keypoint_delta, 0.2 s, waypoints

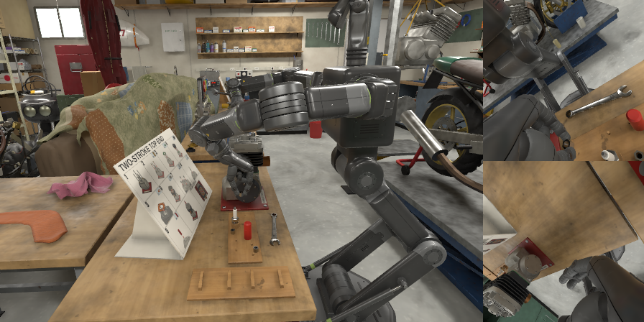R -13 235 1340, 24 0 -97, -2 100 -1, 66, tips 15 6 124, 24 87 125, 6 88 126, -10 40 66, -21 39 59. L -8 389 829, 0 100 -1, -99 0 -15, 2, tips 15 -34 124, 16 -58 126, 6 -45 62, -10 -43 56, -22 -42 51. Base. Camera 499, -1 33 94, 100 2 0

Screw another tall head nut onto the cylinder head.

R500500500500495499499504499t499499500m500500500r500500499l500500500 L499464508508501493493501506t501490497i502511496m500500500r500500500l500500500 B500500500
